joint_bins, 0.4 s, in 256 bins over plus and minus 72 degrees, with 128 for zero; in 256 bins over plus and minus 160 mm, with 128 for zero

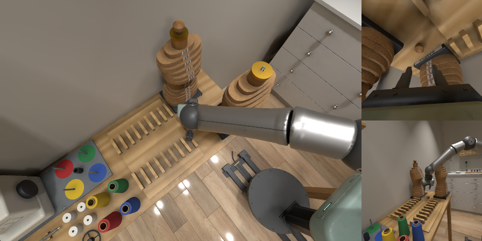R joints -27 61 3 63 -41 53 94, 708 242 109, 37 -36 -86, 66 75 -3, 48. Torso joints 543. Base. Camera 505 450 756, 28 -19 -94, -61 -79 -2

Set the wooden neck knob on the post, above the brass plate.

122 136 121 129 127 123 145 112 128 128 128 128
